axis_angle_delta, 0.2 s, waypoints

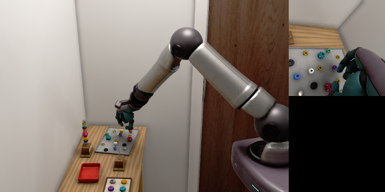R 402 -532 75, 0 1 -100, 41 -91 -1, 10, tips 17 29 106, 17 65 108, 6 43 74, -10 40 66, -22 39 59. Base. Camera 654 788 829, -23 -88 -41, -97 26 -2

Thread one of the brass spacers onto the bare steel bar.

position: 3.3 -2.1 -3.9; rotation: -0.13 -0.01 -0.99 4.9; gripper: 1.0; thumb: 0.0 0.0 -0.1; index: 0.0 0.0 0.0; middle: 0.0 0.1 0.0; ring: 0.0 0.0 0.0; little: 0.0 0.0 0.0
base: 0.0 0.0 0.0
